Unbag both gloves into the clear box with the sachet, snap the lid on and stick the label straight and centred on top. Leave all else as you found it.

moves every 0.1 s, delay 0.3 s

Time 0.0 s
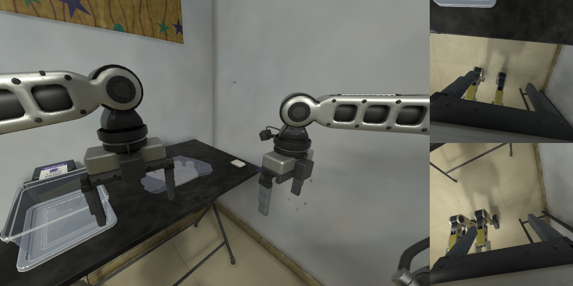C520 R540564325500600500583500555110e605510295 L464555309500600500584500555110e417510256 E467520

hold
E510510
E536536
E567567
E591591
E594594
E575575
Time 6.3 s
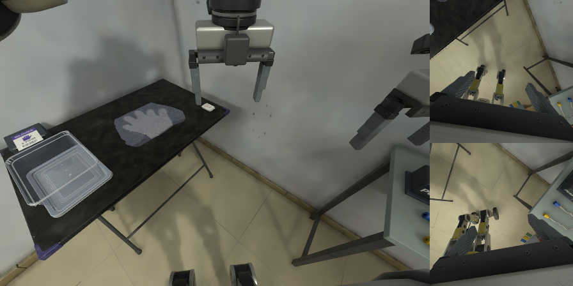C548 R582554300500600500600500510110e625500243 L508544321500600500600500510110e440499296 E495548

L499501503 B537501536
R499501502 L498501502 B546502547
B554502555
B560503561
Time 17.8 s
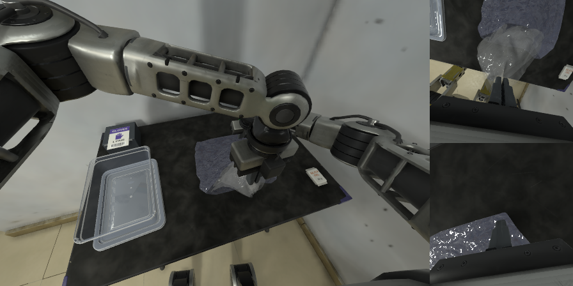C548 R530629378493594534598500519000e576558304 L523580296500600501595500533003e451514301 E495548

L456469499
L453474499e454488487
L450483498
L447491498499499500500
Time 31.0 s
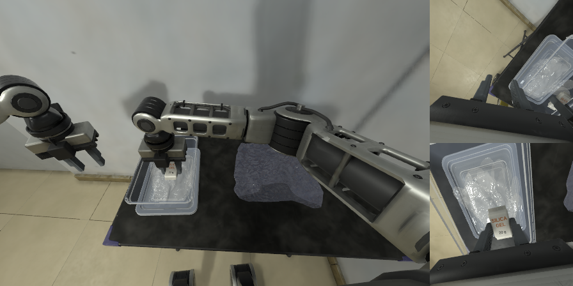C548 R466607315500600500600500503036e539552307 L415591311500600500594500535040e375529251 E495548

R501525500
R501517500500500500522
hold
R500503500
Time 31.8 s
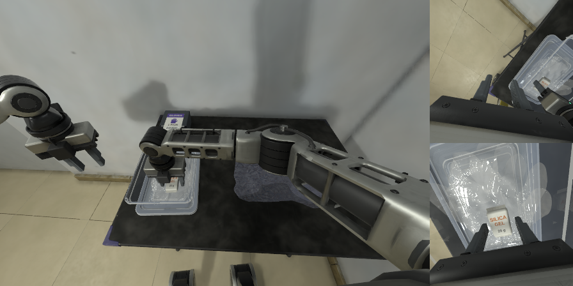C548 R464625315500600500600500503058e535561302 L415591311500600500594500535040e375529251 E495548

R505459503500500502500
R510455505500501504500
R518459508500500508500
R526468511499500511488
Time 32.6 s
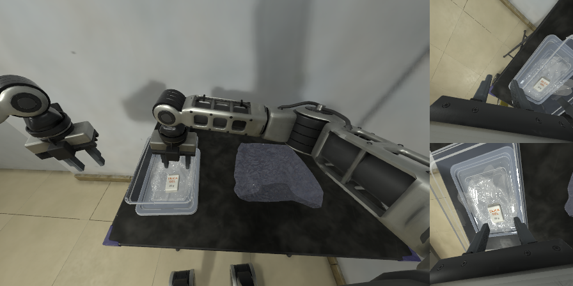C548 R473601320486599500599514503046e549553308 L415591311500600500594500535040e375529251 E495548

R515502506
Re508498499
hold
R500500500500500500500
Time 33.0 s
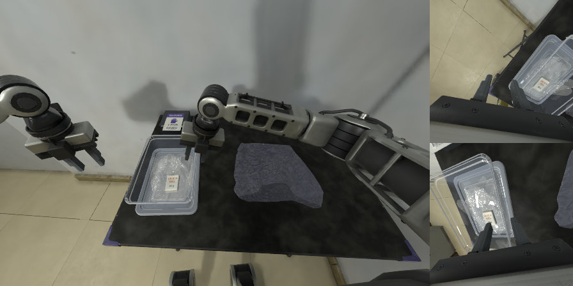C548 R486600324471596500596529502040e569556306 L415591311500600500594500535040e375529251 E495548

R500502500
R497511500
R494520499
R493524499
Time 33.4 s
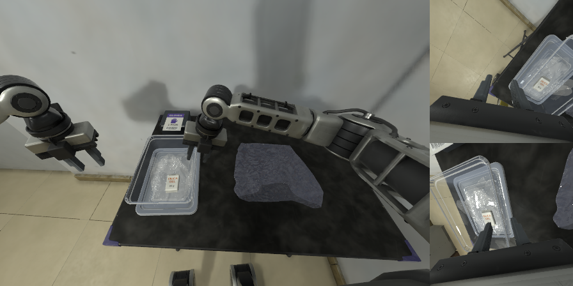C548 R486600325471596499596529503040e571556306 L415591311500600500594500535040e375529251 E495548

R492522500
R493521500
R494519499
R497512500
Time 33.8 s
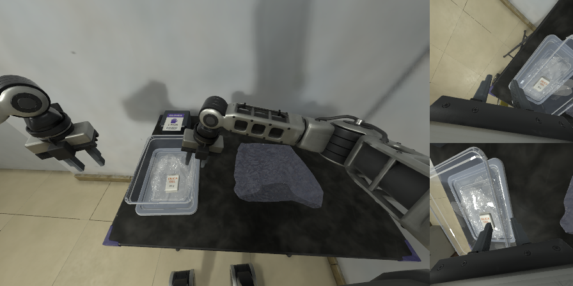C548 R484608324471596499596529503040e569559305 L415591311500600500594500535040e375529251 E495548

hold
hold
R500500499500500500460
R500500500
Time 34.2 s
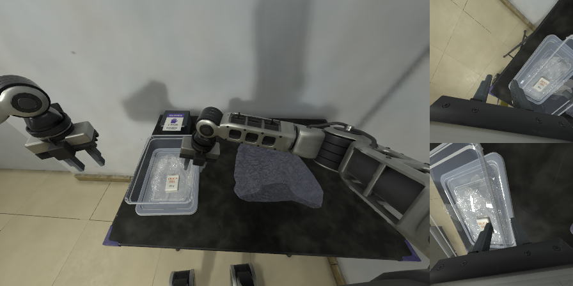C548 R482615324471596499596529503040e567562304 L415591311500600500594500535040e375529251 E495548

hold
hold
hold
hold
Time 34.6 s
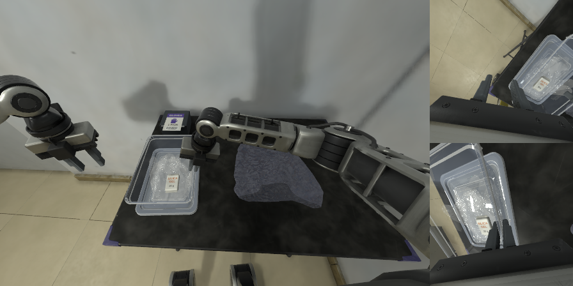C548 R482615324471596499596529503008e567562304 L415591311500600500594500535040e375529251 E495548

R500498500
R501492500
R502486500
R508482500
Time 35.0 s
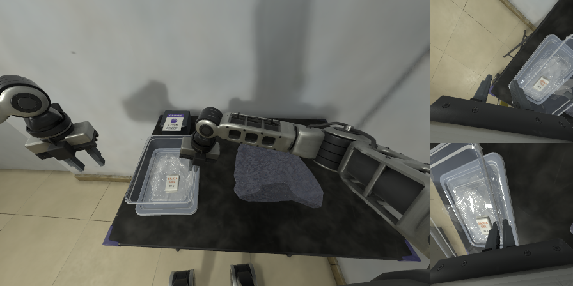C548 R482615324471596499596529503007e567562304 L415591311500600500594500535040e375529251 E495548

R516480501 L501501501500501500500
R526484501 L507507506500505500500
R533490500e532492495 L514514512500510500500
R537495501e535493492 L521519517500515500500
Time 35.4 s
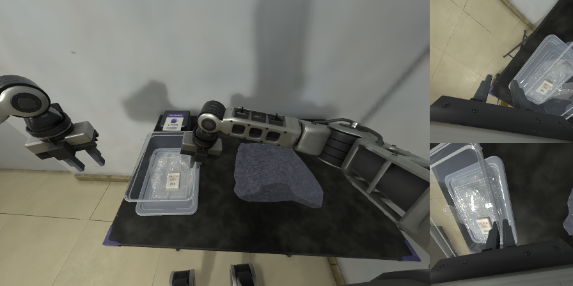C548 R484609324471596500596529503007e568560304 L415591311500600500594500535040e375529251 E495548

R539497501e535494489 L525523520500517500500
R539499501 L526526519500516500500
R537501501 L526528516500513500500
R532501500 L525530510501508500500
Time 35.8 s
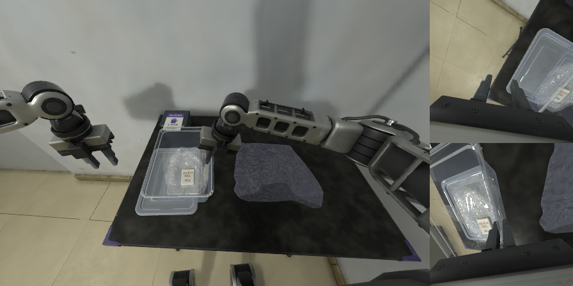C548 R498605325471596500596529503007e581557303 L421597317500600500598500519040e378530258 E495548

R525500500 L524531505501504500500
R514499500 L521528501
L516522500
L509512500
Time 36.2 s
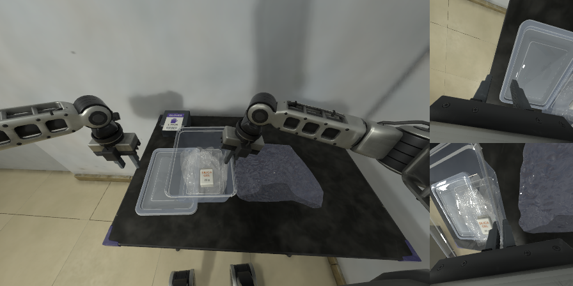C548 R513605325471596499596529503007e594555297 L432610323500600500600500503040e385535270 E495548

R499500500
L500500500
hold
L500502500
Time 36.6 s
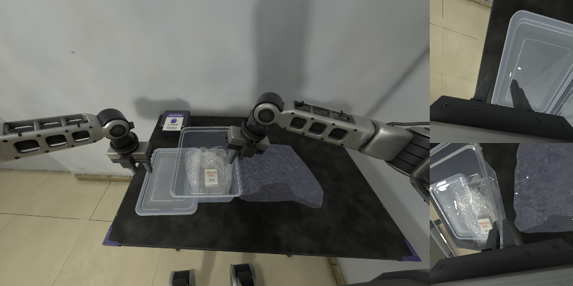C548 R516605325471596499596529503007e597555295 L438617323500600500600500502040e390540275 E495548

L500510501
L499519502e504505503
L499521502500499500500
R500500500500500501500 L500518501
L500514500
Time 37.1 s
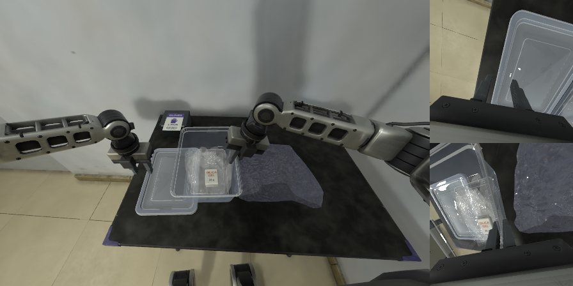C548 R516605325471596499596529503007e597555295 L438619323500600500600500503040e390541275 E495548

R500499500 L500511500
L500507500
hold
hold
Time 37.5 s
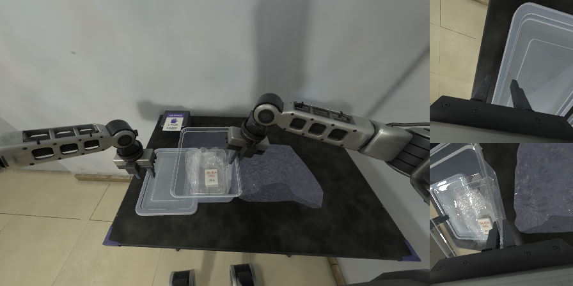C548 R516605325471596499596529503007e597555295 L438627324500600500600500503040e392544276 E495548

L500500500500500500460
hold
hold
hold
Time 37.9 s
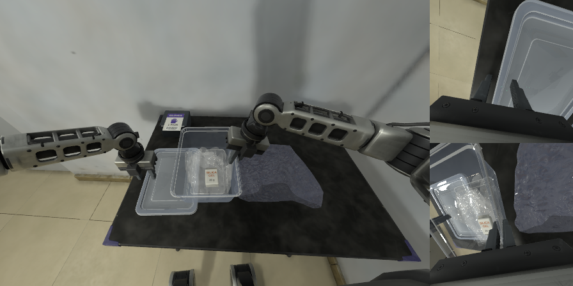C548 R516605325471596499596529503007e597555295 L438629324500600500600500503040e392545276 E495548

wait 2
L498497500
L495492500
L486488500
L474489499
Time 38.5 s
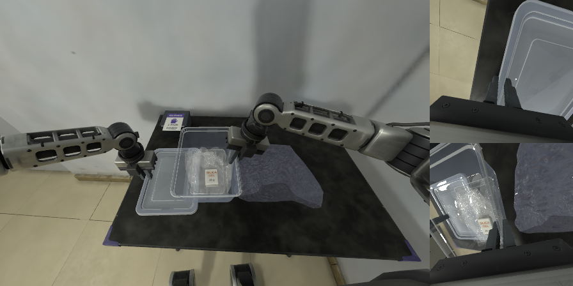C548 R516605325471596499596529503007e597555295 L438629324500600500600500503014e392545276 E495548

L463490499
L456490499
L458483499e484487480
L467472500e486484482
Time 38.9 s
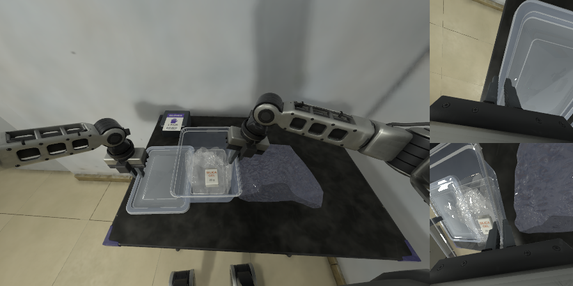C548 R515605325471596499596529503007e597555295 L430625324500600500600500503014e389543273 E495548

L481460500e489481486
L492453499
L500453500
L503459500
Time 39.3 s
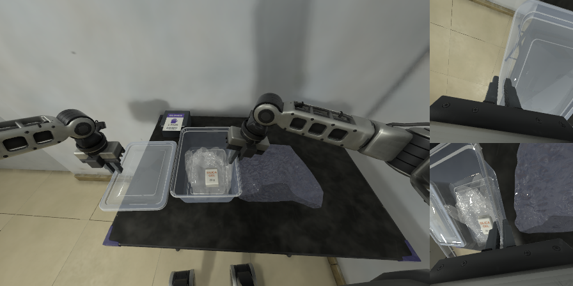C548 R516605325471596499596529503007e597555295 L414615323500600500600500503014e382538264 E495548

L503472500
L501487500
hold
hold
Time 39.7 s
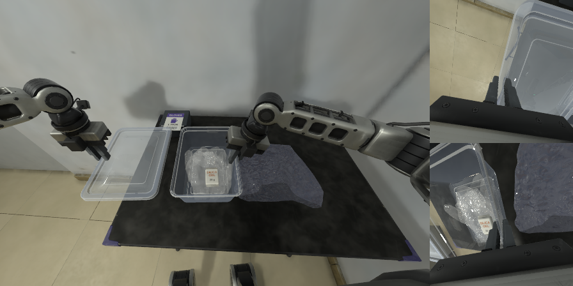C548 R516605325471596499596529503007e597555295 L414596323500600500600500503014e379531261 E495548

hold
R500514500
R500526500
R500526499
R500517500500500500533
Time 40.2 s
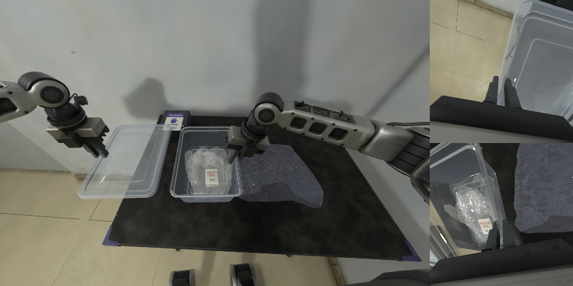C548 R516605325471596499596529503007e597555295 L414595323500600500600500503014e379530261 E495548

R500509500
R500504500 L502500500
L512500500
R501499500 L523500500
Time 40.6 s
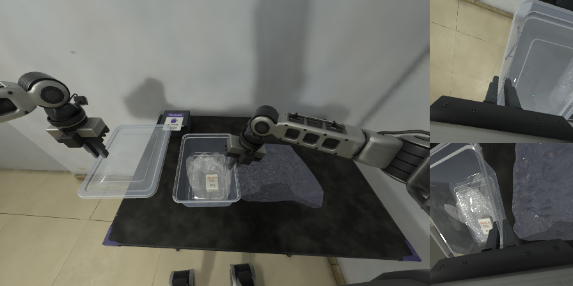C548 R515614325471596499596529503019e596559294 L414595323500600500600500503014e379530261 E495548

R504491500 L533500501
R506481500 L540499501
R509473500499500499500 L543499501e514498522
R512470500498500498500 L544500500e518498525
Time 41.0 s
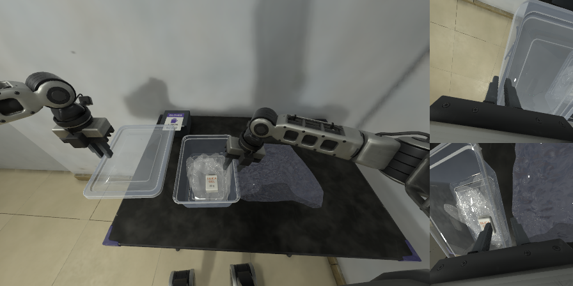C548 R515615325471596499596529503040e596559293 L419595323500600500600500503014e380530263 E495548

R515471500495499496500 L543500501500500499500e519501524
R517473499493498494500 L542500500e521502524
R517478498492498493500 L536500501e517500519
R515484498492498493500e498488507 L529500500
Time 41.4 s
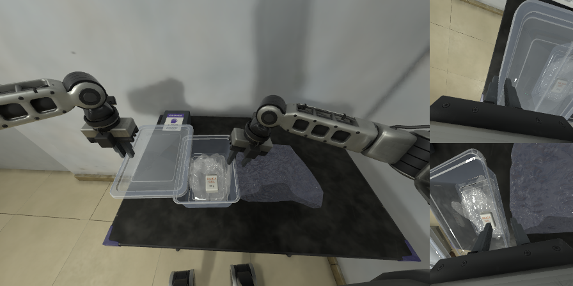C548 R519606325472596498596528502040e599555294 L436595324499600500600501504014e387530273 E495548

R509491499495498495500 L516499500
L505499500
hold
L500500500
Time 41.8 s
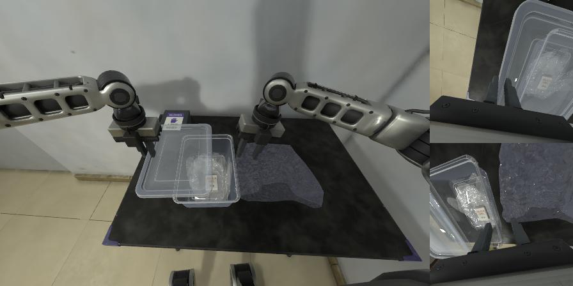C548 R526595325481597487598519502040e599548296 L452595324500600500600500503014e394530281 E495548

hold
hold
R501500500501493500460 L516499501498500502500
R502500500503485500500 L533499501497501504500
R503500500503481500500 L541499502496501505500
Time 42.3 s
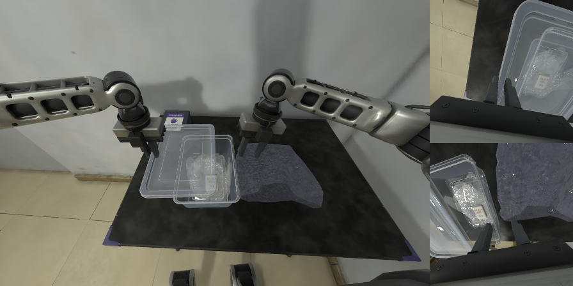C548 R527595325483598485598517503040e598548297 L453595324500600500600500503014e395530282 E495548

R503500500503480500500 L538500502497500504500
R502499500503480499500 L529504501497500503500
R502499500503481499500 L519508501
R502500500503481500500 L509510501499500501500
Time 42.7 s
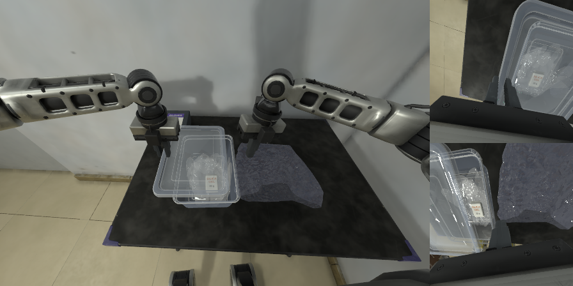C548 R528595324486598486596517521000e598547297 L464595325495600496600505502014e405531290 E495548

R502500500503481500500 L502509500
R503500500503481500500 L500507500
R503499500503481499500 L499505500
R503499501503481499500 L498503498
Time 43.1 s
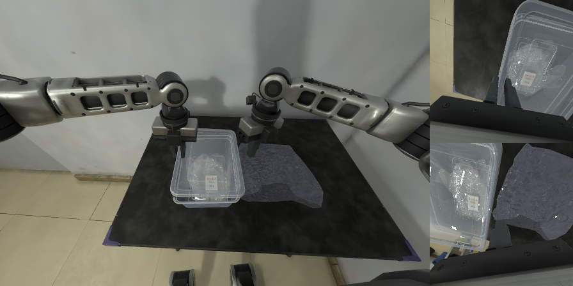C548 R529595325490599486586515548000e597547298 L473598325492599493600509502014e415532295 E495548

R502500501503481500500 L496501496
R502500500503481500500 L495502495
R502500500504481500500 L496504496500500499500
R502499501504481500500 L497508497502500497500
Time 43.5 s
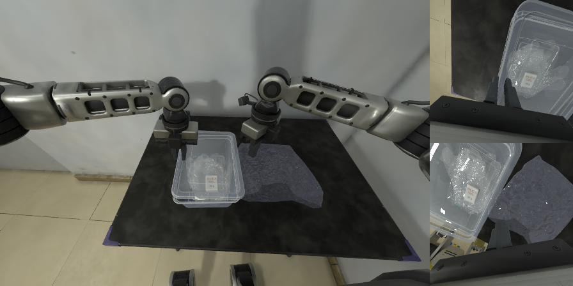C548 R530595325495599489569512571000e597546298 L473600325492599493600508503014e414534295 E495548

R502499501503481499500 L498510498503500496500
R502499501503481499500 L499511499503501496500
R502500500503481500500e502494500 L500510499503500496500
R502500500503481500500 L501508500503500497500
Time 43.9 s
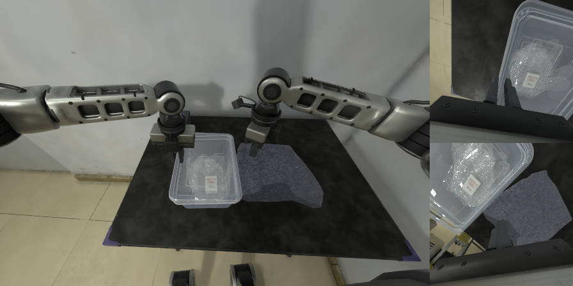C548 R531595325497600493546508588000e597546298 L471602323494600494600507503014e412535293 E495548

R502500501503482500500 L500506500502500497500
R501500501502489500500
L500501500
hold
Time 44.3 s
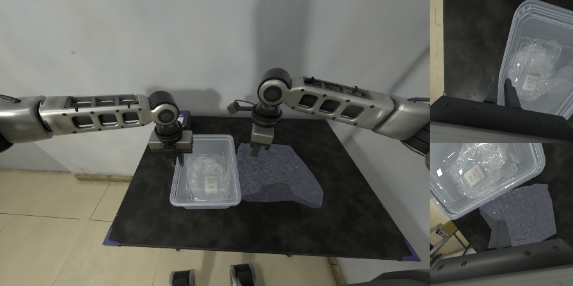C548 R532595325499600497519504598000e598544298 L471606323499600499600501503014e409537291 E495548

R500500500500500500500
hold
L500500500500500500516
hold
L500499500
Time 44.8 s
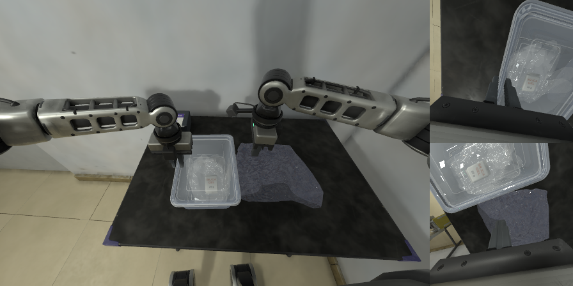C548 R532595325500600498509502600000e598544298 L471607323500600500600500503014e408538291 E495548

hold
L500497501
L496490501501501501500
L490481502503503502500
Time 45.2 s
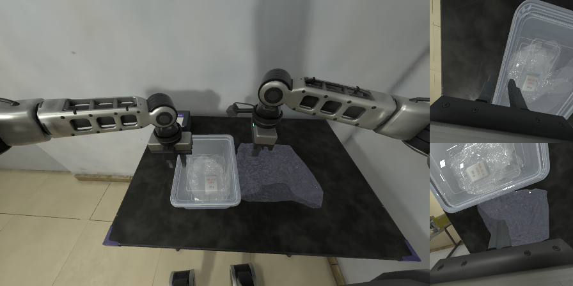C548 R532595325500600498510502600000e598544298 L471607323500600500600500502030e408538291 E495548

L478479505506508505500e486482493
R498500500 L467482508509513508500e483481490
R487501499500498500500 L461487510511517511500e481485487
R473503499500497500500 L461492513513519512500e481488486
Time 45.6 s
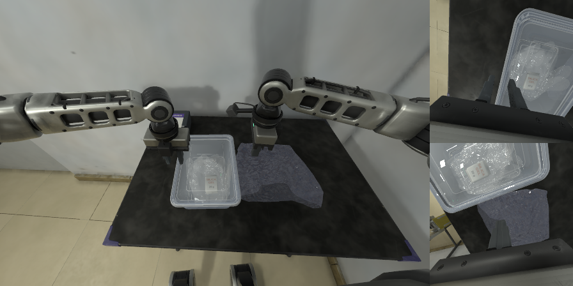C548 R532595325500600498510502600000e598544298 L468601324498600503600502499030e406536290 E495548

R461505499501496500500 L470495516514520513500
R454506498501495500500 L481497518515520513500
R451507498501495500500 L491498520515520513500
R451508498501495500500 L495499520514520513500
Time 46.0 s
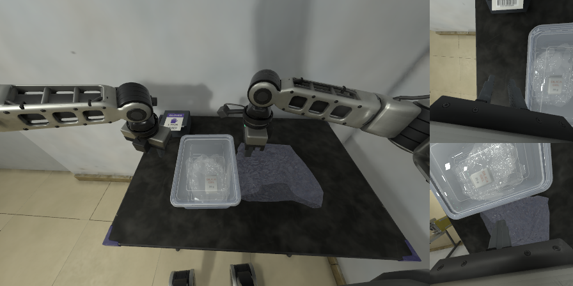C548 R524595325500600498507502600000e594544301 L452596329485596522595520476030e398528285 E495548

R457512498501496500500 L498499520514520513500
R465516498 L499499520515520513500
R475518499500499500500 L500499520515521513500
R484517500 L501499520514521512504
